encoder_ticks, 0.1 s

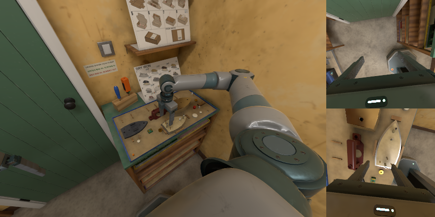R joints 75 61 -82 126 80 -91 -29, 481 -316 88, 1 -1 -100, -100 -5 -1, 83. L joints 74 63 -71 122 87 -98 57, 496 344 143, 0 0 -100, 0 -100 0, 128. Torso joints 733. Base. Head -34 44. Camera 121 -47 621, 59 -40 -70, -56 -83 0
2903,2745,1116,3476,2961,1018,1718,83,2894,2767,1239,3435,3033,935,2700,128,733,0,0,2048,1659,2552

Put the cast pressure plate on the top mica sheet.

2924,2613,1111,3410,2970,996,1797,83,2896,2768,1241,3436,3036,933,2701,128,731,0,0,2048,1659,2552
